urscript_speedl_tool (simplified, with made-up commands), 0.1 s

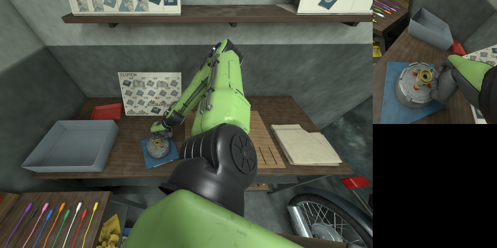R -150 610 373, 1 100 -5, -96 2 28, 5, tips 18 32 106, 18 62 108, 6 43 74, -10 40 66. Base. Head -66 52. Camera 703, 0 79 61, 100 0 0

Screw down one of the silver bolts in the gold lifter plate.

speedl(in_tool([-0.002, 0.000, -0.008, 0.02, -0.21, -0.64]), a=5)
rq_move(242)
set_thumb([0.000, 0.000, 0.000])
set_index([0.000, 0.000, 0.000])
set_middle([0.000, 0.000, 0.000])
set_ring([0.000, 0.000, 0.000])
set_base([0.000, 0.000, 0.00])
set_head([0.00, 0.00])
